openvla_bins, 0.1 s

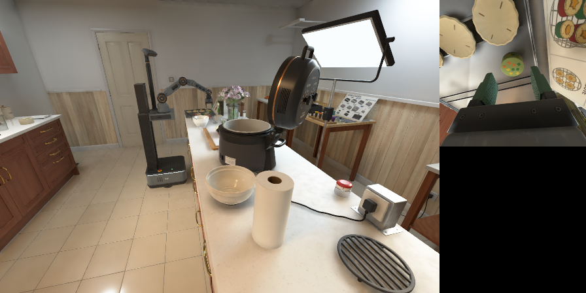R -136 -508 2370, 1 92 40, 100 -4 6, 63. Base. Camera 545, -1 -92 -40

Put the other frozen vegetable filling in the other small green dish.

128 134 130 128 128 128 170 128 128 128
